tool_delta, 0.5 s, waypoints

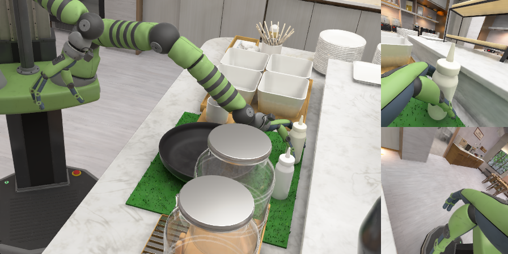R -338 723 1221, 3 100 2, -94 4 -33, 102, tips 15 -18 143, 23 98 144, 7 99 144. L 457 947 1369, 61 71 -35, -62 16 -77, 55, tips 16 -5 148, 23 -72 144, 5 -78 146. Camera 1013, 4 54 84, 100 -7 0

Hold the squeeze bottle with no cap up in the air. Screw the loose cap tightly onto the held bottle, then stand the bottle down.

R500500500500500500501t500501500i500500500m500500500 L500500501500500500486t500488501i498510497m500507498
